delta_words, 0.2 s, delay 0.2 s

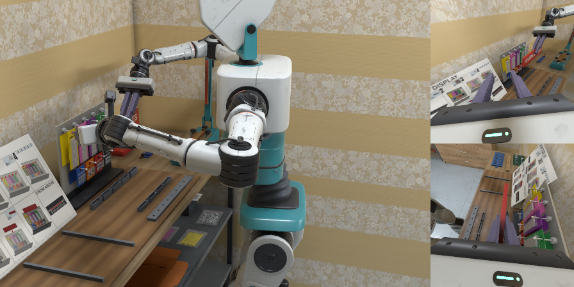R -309 555 1743, -21 68 -70, -96 0 29, 12. L -342 475 1372, -49 31 82, 86 0 51, 48. Base. Camera 1623, 0 34 94, 100 -1 0

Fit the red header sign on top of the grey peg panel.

R left 48 up 78 away 5 tipaway 0 close 3 L right 0 open 1 B500500500
